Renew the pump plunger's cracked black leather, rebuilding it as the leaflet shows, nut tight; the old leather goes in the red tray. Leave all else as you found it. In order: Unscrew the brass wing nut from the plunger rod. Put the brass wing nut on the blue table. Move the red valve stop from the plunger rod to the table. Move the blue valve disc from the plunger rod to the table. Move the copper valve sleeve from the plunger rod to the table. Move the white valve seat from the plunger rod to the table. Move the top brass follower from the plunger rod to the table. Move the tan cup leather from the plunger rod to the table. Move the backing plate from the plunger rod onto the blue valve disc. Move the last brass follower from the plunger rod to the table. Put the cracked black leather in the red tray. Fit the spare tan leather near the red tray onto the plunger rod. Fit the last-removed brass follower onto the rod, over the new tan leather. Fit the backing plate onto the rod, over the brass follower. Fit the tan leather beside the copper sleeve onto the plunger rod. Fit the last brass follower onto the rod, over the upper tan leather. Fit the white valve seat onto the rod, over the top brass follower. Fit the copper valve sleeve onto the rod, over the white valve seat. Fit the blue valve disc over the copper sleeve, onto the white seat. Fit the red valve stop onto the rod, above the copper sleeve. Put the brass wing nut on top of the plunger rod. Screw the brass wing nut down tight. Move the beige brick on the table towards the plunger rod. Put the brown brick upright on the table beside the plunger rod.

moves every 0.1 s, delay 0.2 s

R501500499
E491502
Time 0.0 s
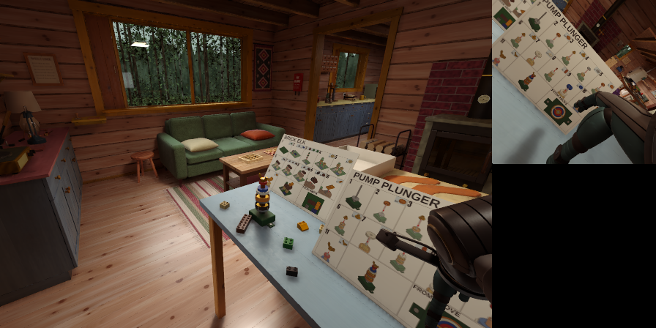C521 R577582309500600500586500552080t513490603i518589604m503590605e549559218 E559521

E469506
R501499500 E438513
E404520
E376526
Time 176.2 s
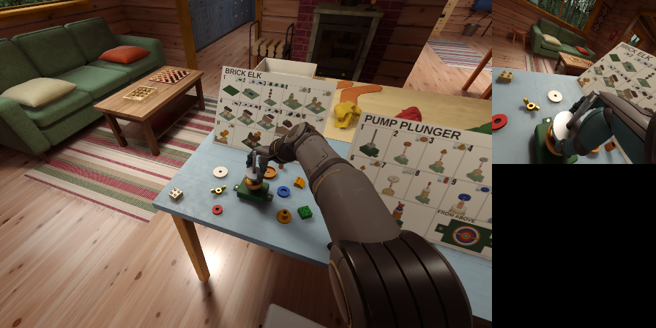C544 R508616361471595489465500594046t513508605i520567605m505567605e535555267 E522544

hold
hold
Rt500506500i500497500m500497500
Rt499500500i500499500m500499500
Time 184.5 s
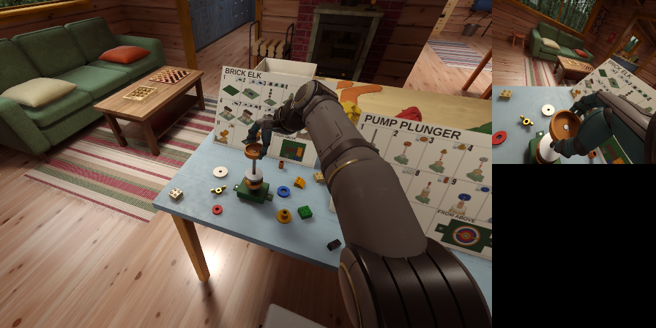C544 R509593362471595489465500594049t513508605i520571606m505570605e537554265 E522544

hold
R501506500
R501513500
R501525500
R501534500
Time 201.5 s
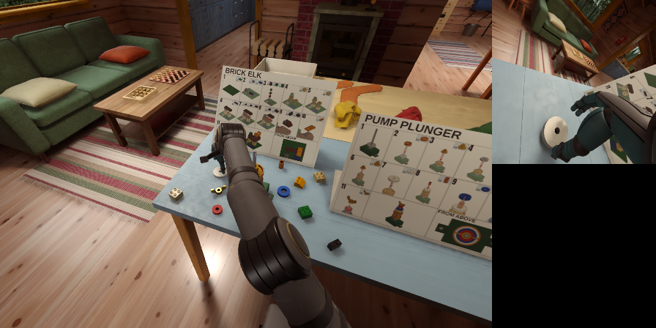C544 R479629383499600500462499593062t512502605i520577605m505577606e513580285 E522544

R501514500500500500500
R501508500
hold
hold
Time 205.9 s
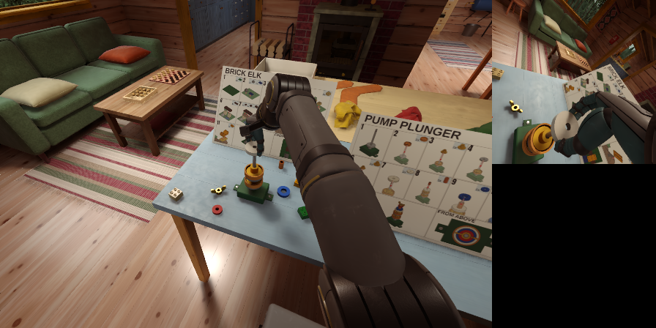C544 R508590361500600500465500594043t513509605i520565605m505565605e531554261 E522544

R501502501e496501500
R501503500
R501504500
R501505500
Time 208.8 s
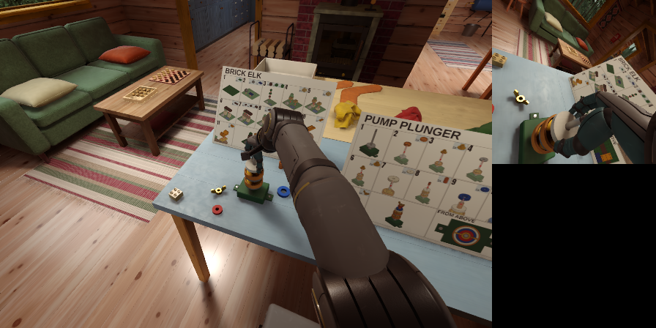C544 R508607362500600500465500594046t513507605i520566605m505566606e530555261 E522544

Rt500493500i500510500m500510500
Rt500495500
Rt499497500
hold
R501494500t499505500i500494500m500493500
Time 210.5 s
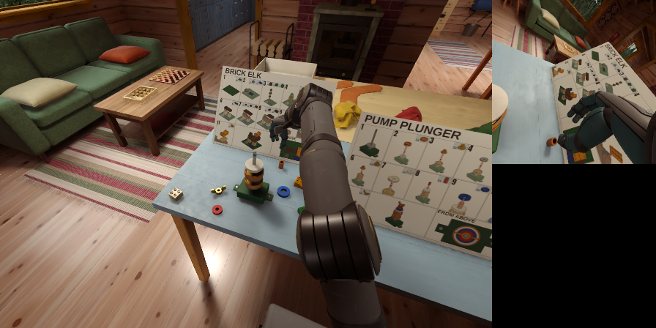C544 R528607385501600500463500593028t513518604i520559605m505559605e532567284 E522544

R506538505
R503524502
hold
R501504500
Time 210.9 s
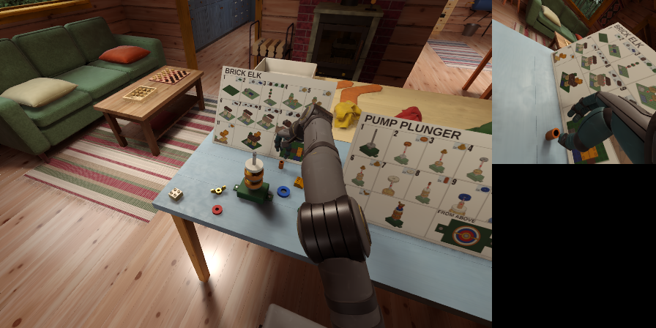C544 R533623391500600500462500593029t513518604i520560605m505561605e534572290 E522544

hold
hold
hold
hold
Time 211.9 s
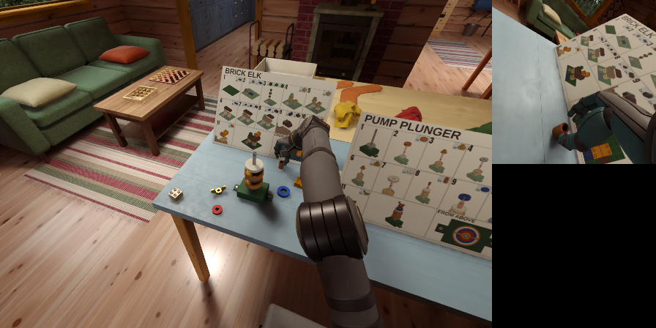C544 R534631391500600500463500593030t513518604i520560605m505561605e534574292 E522544

hold
hold
hold
Rt500503500i500498500m500497500
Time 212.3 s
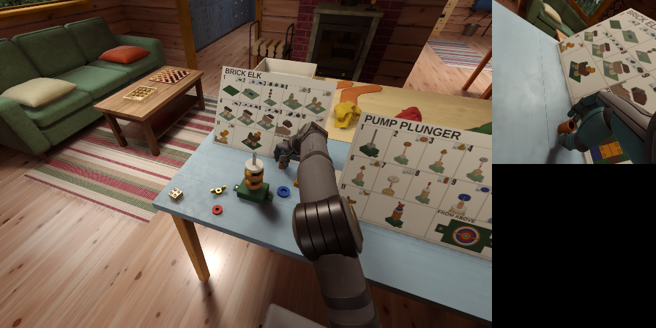C544 R534635391500600500463500593030t513518604i520560605m505561605e533575292 E522544

Rt500505500i500496500m500495500
Rt500505500i500496500m500495500
Rt500505500i500495500m500495500
Rt500504500i500495500m500495500
Rt500504500i500495500m500495500
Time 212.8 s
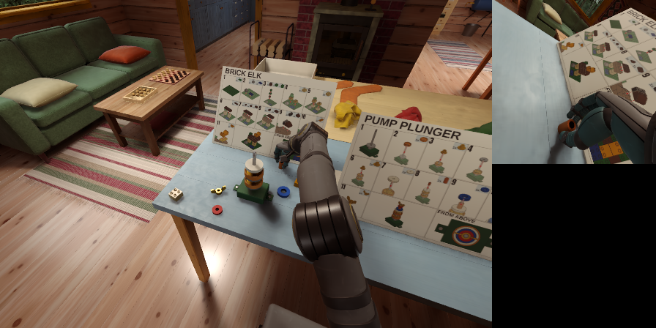C544 R534635391500600500463500593021t513522604i520557605m505556605e533575292 E522544

Rt500504500i500495500m500495500
Rt500504500i500495500m500495500
Rt500499500i500495500m500500499
Rt500503499i500499500m500498499
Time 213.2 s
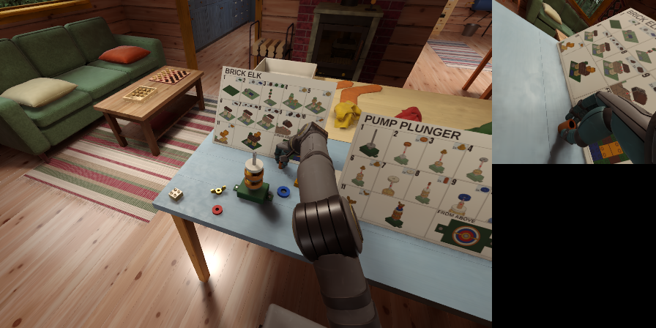C544 R534635391500600500463500593013t513526605i520551605m505551606e533575292 E522544

Rt500508497i499499499m500497498
Rt501511497i499499499m500496499
R501498499t501508498
R500489499i500497499
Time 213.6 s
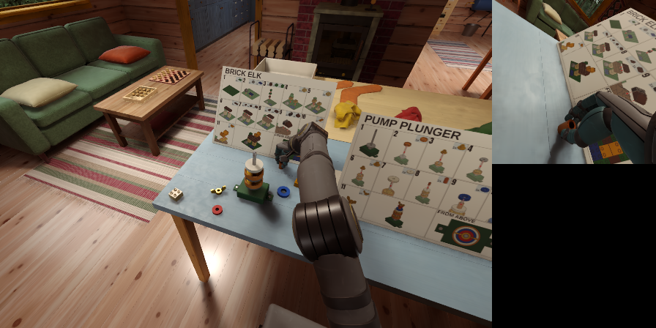C544 R534635391500600500463500593011t513526604i520550605m505551605e533575292 E522544

R500477499t500507498m500495498
R497458496
R494444492i499497499
R488436484500501500500
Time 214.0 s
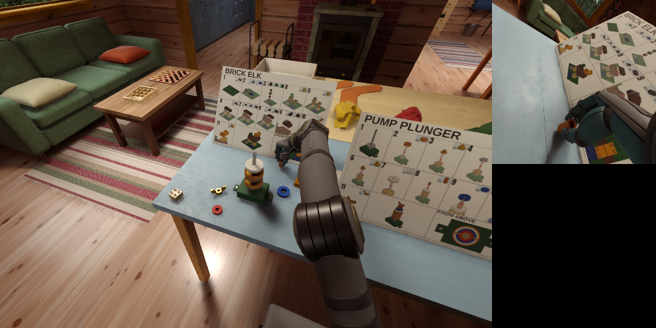C544 R534631391500600500463500593011t513527604i520550605m506551606e533574292 E522544

R482435478
R476438471
R472442467500501500500t500508498m499495498e490478467
R470445464t500509497i499496498m499494497e490480466
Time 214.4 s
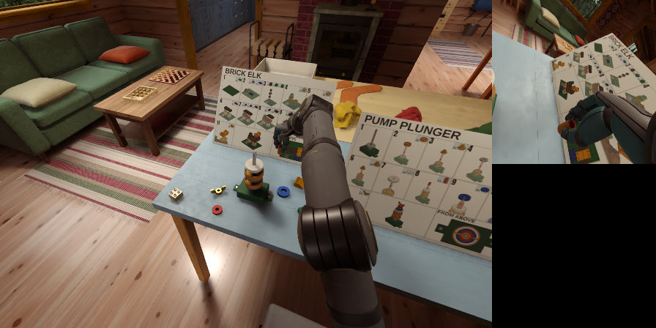C544 R528608385500600500463500593011t513527604i520550605m506551606e532566284 E522544

R469447463500501500500t501511497i499495498
R468448462
R468452462i500496499
R470470464
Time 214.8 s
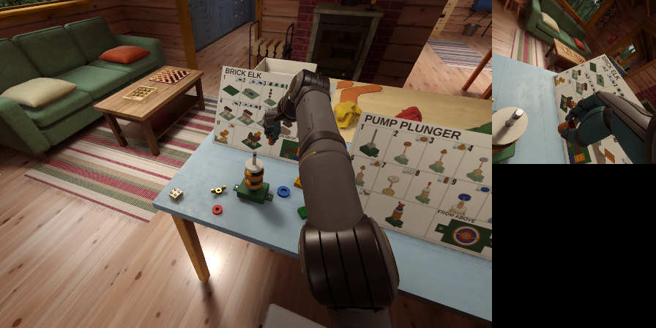C544 R519592374500600501464499593010t513527604i520550605m505551605e530561275 E522544

R473491468500501500500t500507498i500497499m500496498
R482509478
R491516488
R498513496
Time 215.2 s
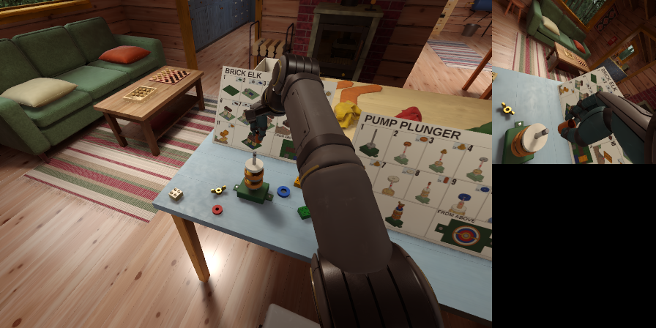C544 R509584363500600501465499594010t513527604i520550605m505551605e530556265 E522544

hold
R501502500
hold
hold
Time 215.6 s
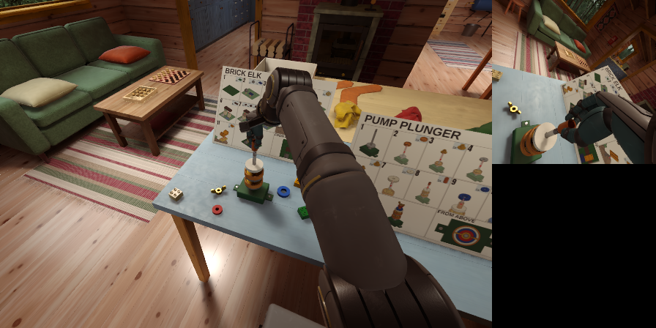C544 R508588361500600501465499594011t513527604i520550605m505551605e531554261 E522544

R501500500
hold
R501502501
R501503501
R501504501
R501504501
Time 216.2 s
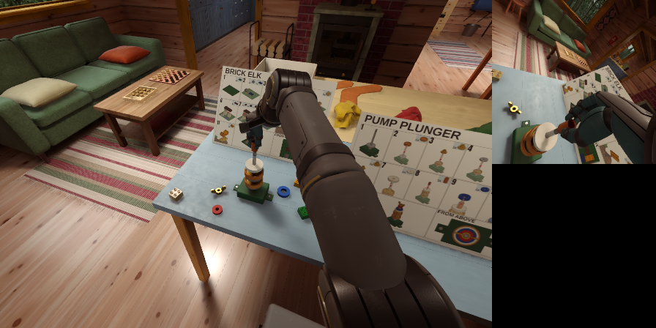C544 R508588361500600501465500594011t513527604i520550605m505551605e531554261 E522544

R501505500
R501506500
R501507500
R501506500
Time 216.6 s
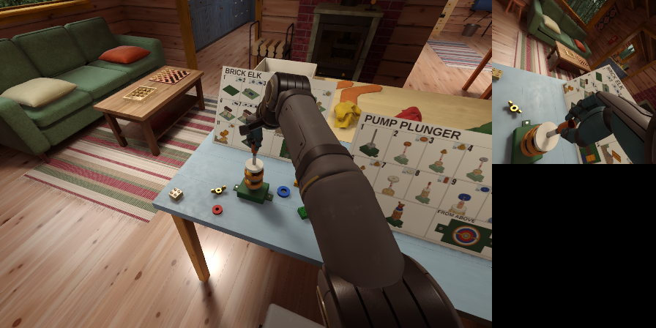C544 R508590361500600501465500594011t513527604i520550605m505551605e531554261 E522544

hold
hold
hold
hold
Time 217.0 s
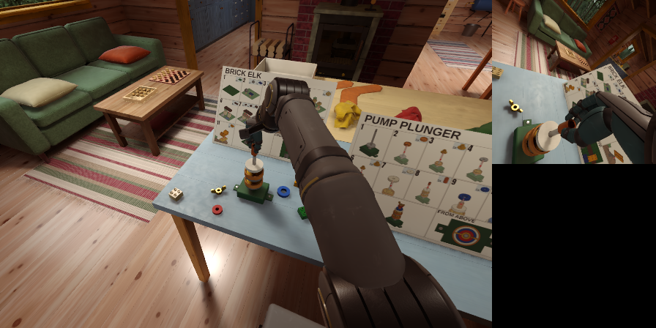C544 R508592361500600501465500594011t513527604i520550605m505551605e531554261 E522544

R502504500
R502510500
R501519500
R501524500
R501523500
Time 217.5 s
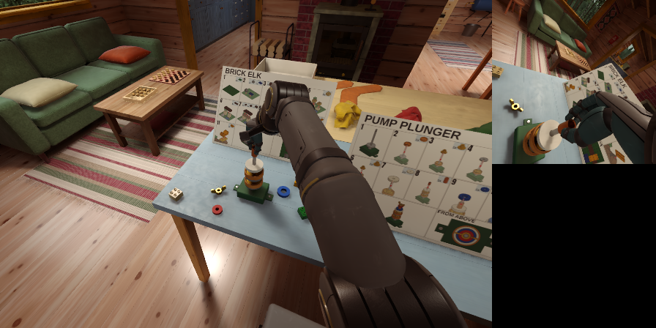C544 R508594361500600501465499594011t513527604i520550605m505551605e531554260 E522544

R502517500
R501510500
Re496501500
hold
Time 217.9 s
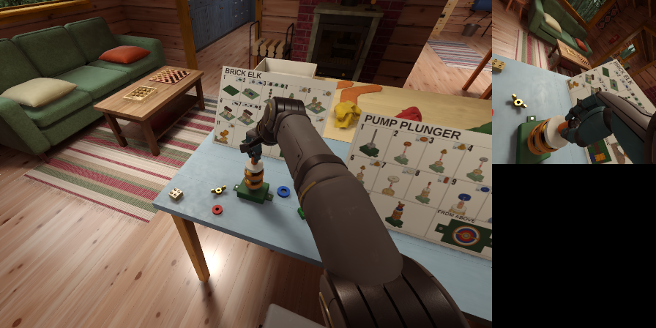C544 R508601361500600501465500594011t513527604i520550605m505551605e531554260 E522544

hold
hold
hold
Rt500504499i500499500m500498500
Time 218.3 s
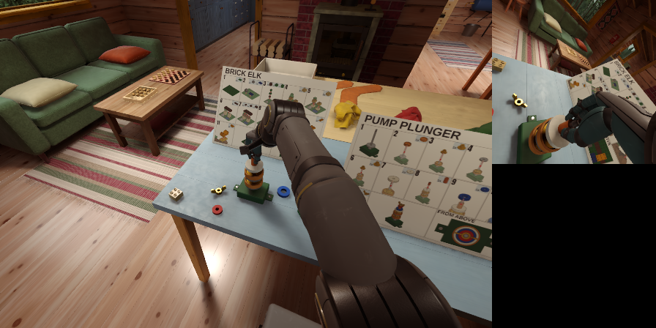C544 R508602361500600501465500594011t513527604i520550605m505551605e530554260 E522544

Rt500501500i500499500m500499500
Rt500499500i500501500m500501500
Rt500498500i500502500m500502500
Rt500498500i500503500m500503500
Rt500497500i500503500m500503500
Rt500493500i500508500m500507500
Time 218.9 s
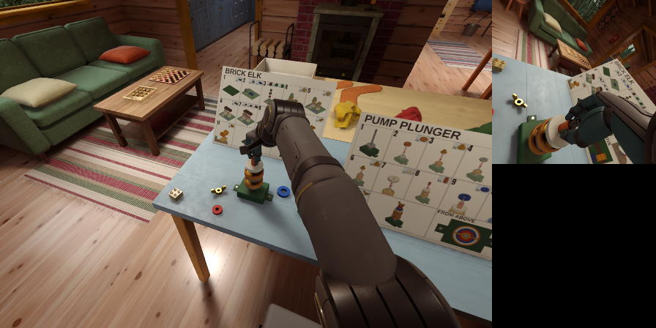C544 R508602361500600501465500594014t513525605i520552605m505553605e530554260 E522544

hold
Rm500505500
hold
hold
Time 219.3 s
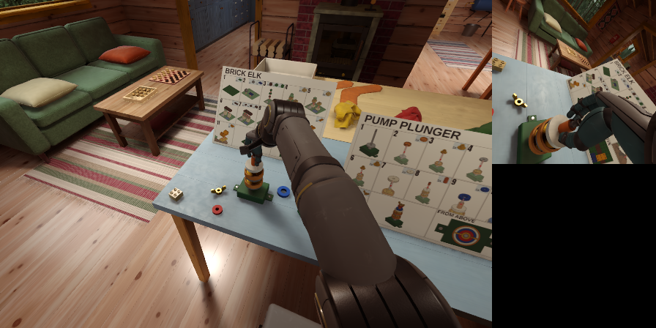C544 R508602361500600501465500594027t513519605i521559605m505559605e530554260 E522544

hold
R501495500t500495500i499505500m500505500
R501486500t500490500i499511500m500510500
R504472500t500489500i500511500m500511500
R507456500500499500500i500508500
R518458500
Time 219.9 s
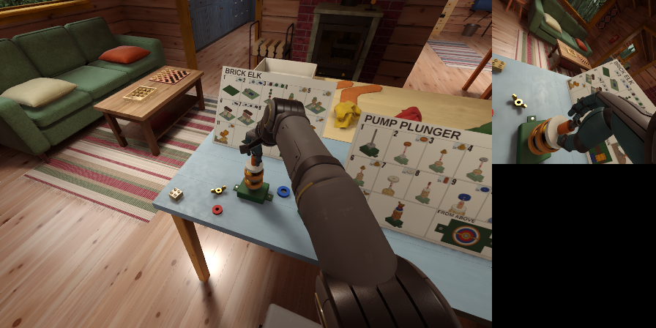C544 R508600361500600501465500594037t513514605i520564605m505564605e530554260 E522544

R534474500500498500500
R545501500
R548525500500498500500
R543542500500498500500
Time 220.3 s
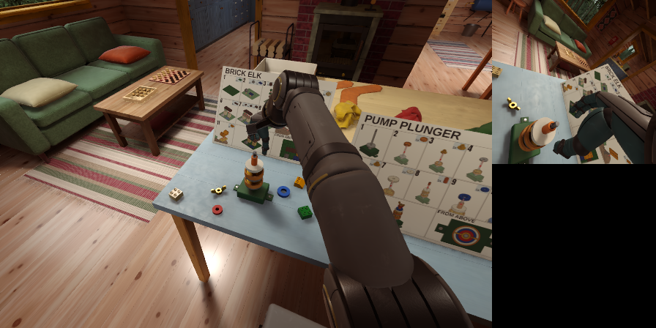C544 R512588361500600501464499593052t513507605i520572605m505572605e533554261 E522544

R536552500500498500500
R528558500e502501504
R520562500500498500500
R515562500
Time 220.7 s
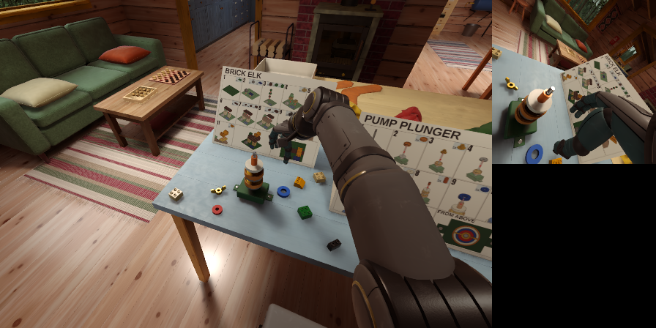C544 R527599362500600501462499593052t513507605i520572605m505572605e538552260 E522544

R510558500500499500500
R506548500
R503536500500499500500
R502523499
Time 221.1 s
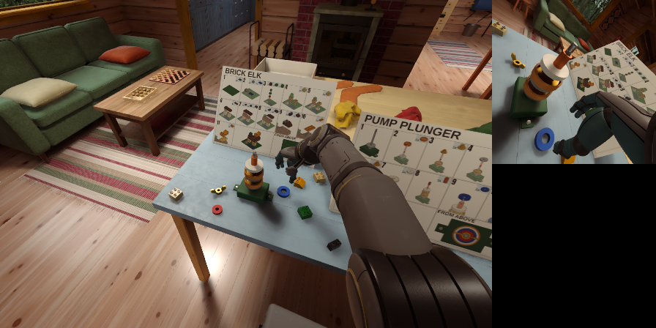C544 R532621362500600501460499592052t513507605i520572605m505572605e537554264 E522544

hold
hold
hold
hold
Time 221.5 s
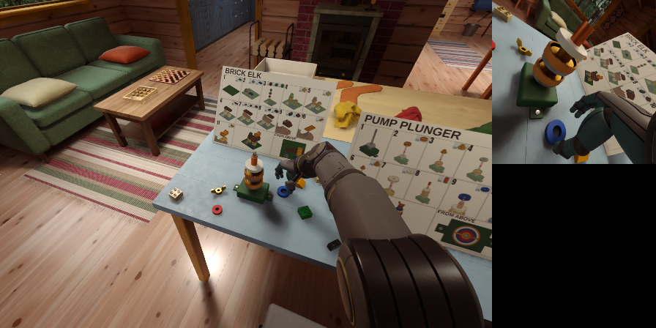C544 R533629362500600501460499591052t513507605i520572605m505572605e537554266 E522544

R501510501
R501520501
R501524501
R501520501
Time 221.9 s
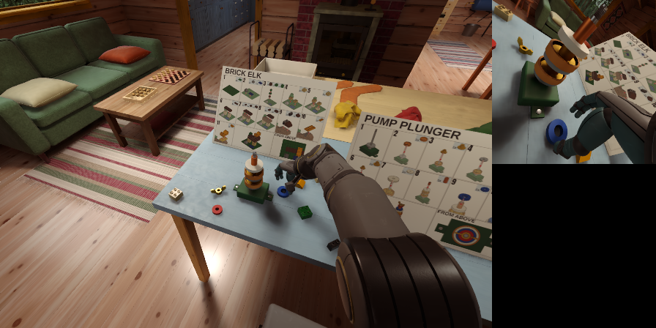C544 R533631362500600501459499591052t513507605i520572605m505572605e537555266 E522544

R501513500
R501508500
hold
R500501500
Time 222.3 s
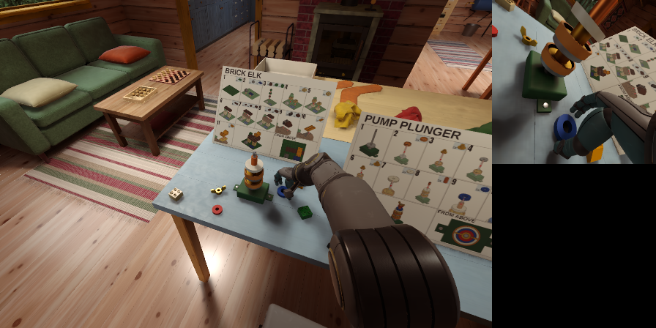C544 R533637362500600501460500591052t513507605i520572605m505572605e536556269 E522544

hold
Rt500503500i500497500m500497500
Rt500505500i500495500m500495500
Rt500505500i500495500m500495500
Rt500505500i500495500m500495500
Rt500504500i500495500m500495500
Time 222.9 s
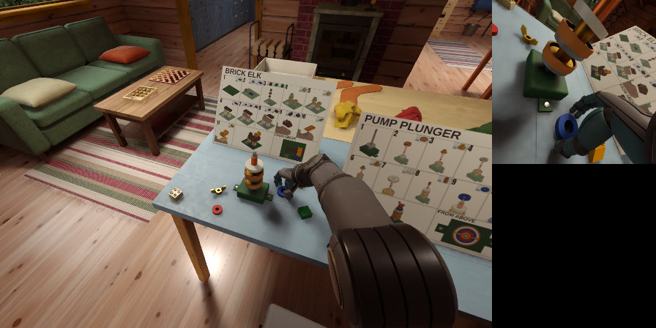C544 R533638362500600501460499591046t513509605i520569605m505569605e536556270 E522544

Rt500504500i500495500m500495500
Rt500504500i500495500m500495500
Rt500501500i500495500m500495500
Ri500499500m500499500
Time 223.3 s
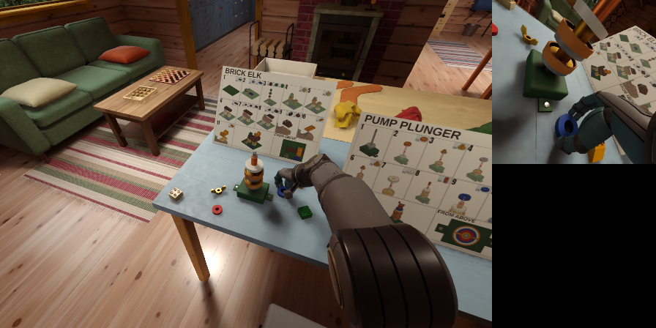C544 R533638362500600501460499591038t513513605i520564605m505564605e536556270 E522544

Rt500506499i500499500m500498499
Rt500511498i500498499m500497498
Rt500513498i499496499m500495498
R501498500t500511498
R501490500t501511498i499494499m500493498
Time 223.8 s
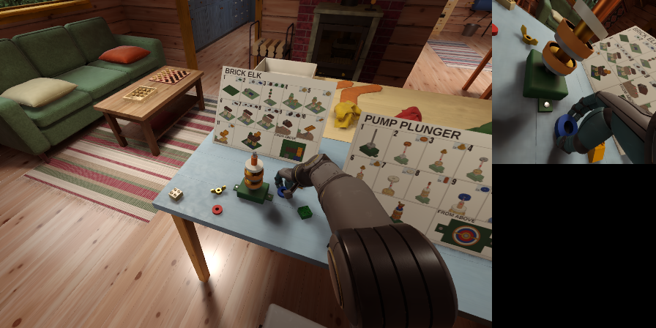C544 R533638362500600501460499591035t513514604i520562605m505562605e536556270 E522544

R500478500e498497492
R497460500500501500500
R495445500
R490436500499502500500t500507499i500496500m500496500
